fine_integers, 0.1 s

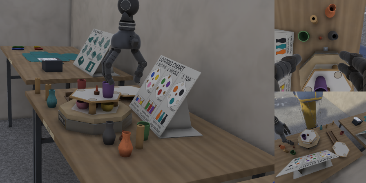R 664 -437 234, 0 0 -100, -100 5 0, 85, tips 0 -54 177, 15 53 178, -15 53 178. Base. Camera 151 -1569 507, 44 86 -25, 90 -44 7
66373,-43739,23437,21594,-22790,-76,8455,0,-5431,17651,1517,5252,17803,-1517,5296,17834,0,0,0

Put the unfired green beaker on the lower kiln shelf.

66407,-43674,23433,21583,-22781,-56,8477,0,-5395,17648,1517,5315,17801,-1517,5350,17830,-21,-2008,4
